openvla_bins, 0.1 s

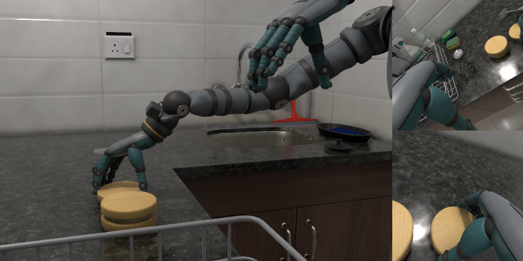R -165 128 779, -10 99 -6, -98 -8 19, 92, tips 16 -11 123, 21 96 126, 3 96 126, -13 94 122, -27 89 109. L 140 -72 540, 0 98 19, 96 -5 28, 96, tips 15 12 123, 21 -106 124, 4 -106 125, -13 -107 122, -28 -104 102. Camera 299, 0 -98 -19

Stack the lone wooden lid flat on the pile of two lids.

128 121 127 128 128 128 203 127 128 128 128 128 128 128 128 128 128 128 128 128 128 128 128 128 128 128 128 128 255 128 128 128 128 128 128 128 128 128 128 128 128 128 128 128
